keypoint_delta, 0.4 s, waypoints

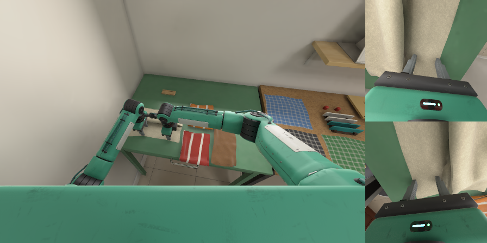R -72 710 405, 1 100 4, 18 -4 98, 50. L -227 711 435, 0 100 3, -18 3 -98, 50. Base. Head 0 55. Camera 1505, 0 82 57, 100 0 0

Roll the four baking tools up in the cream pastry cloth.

R500501501496501477505499523 L500501500497501482504500518 B500500500
